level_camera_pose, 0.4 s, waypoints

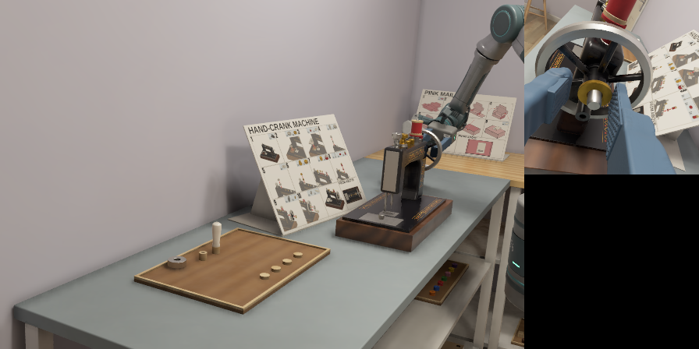R 479 327 1857, -60 27 -75, -80 -15 59, 41. Base. Camera 521, 1 23 97, 100 -5 0
R620582714440527425420485559041 B500500500

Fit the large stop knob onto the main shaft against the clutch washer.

R623580723442529424418484555048
